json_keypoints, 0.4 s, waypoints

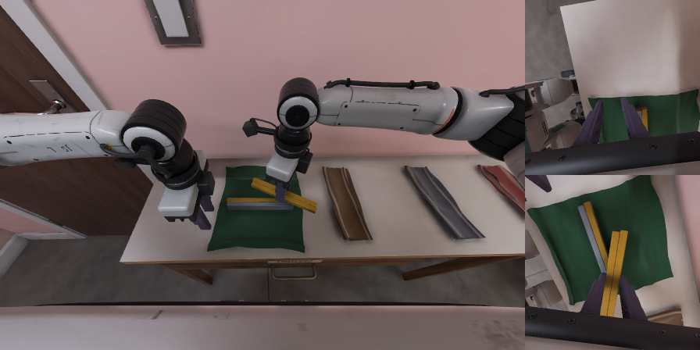R 402 -56 864, 0 0 -100, 89 -46 0, 27. L 329 137 870, 0 0 -100, 100 2 0, 36. Base. Head 0 52. Camera 145 0 1272, 61 0 -79, 0 -100 0
{"right": {"points": [402.1, -55.7, 984.2, 380.8, -45.0, 864.3, 422.6, -66.4, 864.2]}, "left": {"points": [329.3, 136.8, 989.5, 357.4, 137.6, 869.5, 301.1, 136.6, 869.5]}, "base": [0.0, 0.0, 0.000], "head": [0.000, 0.909]}

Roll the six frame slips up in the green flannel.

{"right": {"points": [395.8, -18.5, 980.4, 376.8, -14.7, 860.3, 415.5, -22.9, 860.5]}, "left": {"points": [310.9, 166.0, 987.9, 338.6, 166.9, 867.8, 282.4, 166.0, 868.0]}, "base": [-0.1, 0.0, 0.000]}
